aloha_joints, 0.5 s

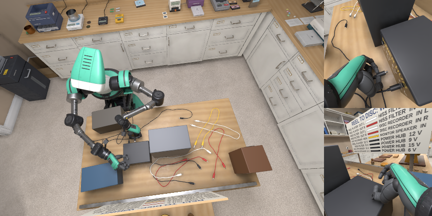R joints 107 -1 -72 49 90 -29 36, 726 217 121, 1 80 -60, 91 24 33, 12, tips 19 29 106, 17 68 108, 6 43 74, -10 40 66, -21 40 59. L joints 108 56 -72 116 69 -115 156, 551 238 29, 38 -24 -89, 7 -95 29, 1, tips 17 -34 107, 20 -56 108, 6 -45 63, -10 -43 55, -22 -42 50. Torso joints 100. Base. Camera 837 471 1110, -43 0 -90, 11 99 -5
[1.886, 0.970, -1.264, 2.025, 1.210, -2.013, 2.716, 0.01, 0.017, -0.034, 0.107, 0.020, -0.056, 0.108, 0.006, -0.045, 0.063, -0.010, -0.043, 0.055, -0.022, -0.042, 0.050, 1.872, -0.011, -1.264, 0.852, 1.567, -0.501, 0.621, 0.12, 0.019, 0.029, 0.106, 0.017, 0.068, 0.108, 0.006, 0.043, 0.074, -0.010, 0.040, 0.066, -0.021, 0.040, 0.059, 0.100, 0.000, 0.000, 0.000]

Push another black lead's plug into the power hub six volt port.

[1.944, 0.940, -1.322, 1.961, 1.250, -2.012, 2.702, 0.00, 0.019, -0.045, 0.103, 0.021, -0.043, 0.097, 0.006, -0.045, 0.063, -0.010, -0.044, 0.055, -0.022, -0.042, 0.051, 1.853, -0.012, -1.271, 0.854, 1.557, -0.476, 0.609, 0.23, 0.008, 0.017, 0.106, 0.017, 0.068, 0.108, 0.006, 0.043, 0.073, -0.010, 0.040, 0.066, -0.021, 0.040, 0.059, 0.099, 0.000, 0.000, 0.000]
